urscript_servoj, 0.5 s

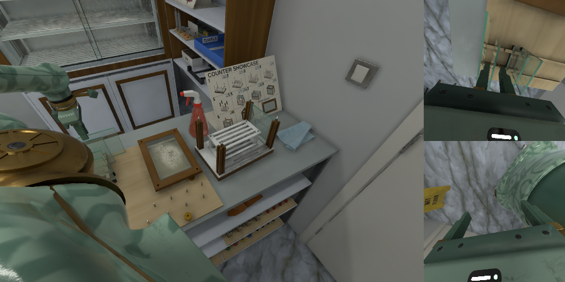R joints -38 9 -10 75 10 -39 5, -9 -254 641, 1 0 -100, -32 95 -1, 110. L joints 69 110 -100 74 129 -73 141, 134 737 1050, -1 0 -100, -31 -95 0, 22. Torso joints 477. Base. Camera 86 57 1518, 51 49 -71, 69 -72 0
servoj([-0.6667, 0.1551, -0.1773, 1.3123, 0.1680, -0.6776, 0.0870]) # right
rq_move(0) # right
servoj([1.1979, 1.9170, -1.7436, 1.2871, 2.2435, -1.2805, 2.4573]) # left
rq_move(205) # left
set_torso([0.477])
set_base([0.000, 0.000, 0.0000])

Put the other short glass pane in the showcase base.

servoj([-0.6676, 0.1555, -0.1772, 1.3139, 0.1686, -0.6781, 0.0870]) # right
servoj([1.2520, 1.8468, -1.9282, 1.2283, 2.2524, -1.1200, 2.3690]) # left
